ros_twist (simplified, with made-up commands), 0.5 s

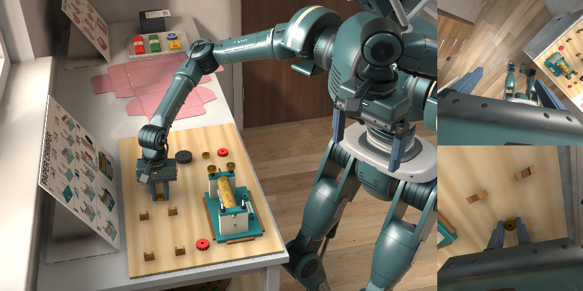R 470 -391 23, -1 -1 -100, 76 -65 0, 25. L 405 217 478, 0 0 -100, 0 -100 0, 110. Base. Camera 1103 657 1065, -51 -63 -58, -75 66 -4

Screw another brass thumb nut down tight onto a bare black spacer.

right_twist: {linear: {x: -0.008, y: 0.064, z: 0.071}, angular: {x: -0.01, y: -0.01, z: 0.43}}
right_gripper: {position: 0.013}
left_twist: {linear: {x: 0.000, y: 0.000, z: 0.000}, angular: {x: 0.00, y: 0.00, z: 0.00}}
left_gripper: {position: 0.110}
cmd_vel: {linear: {x: 0.000, y: 0.000}, angular: {z: 0.000}}
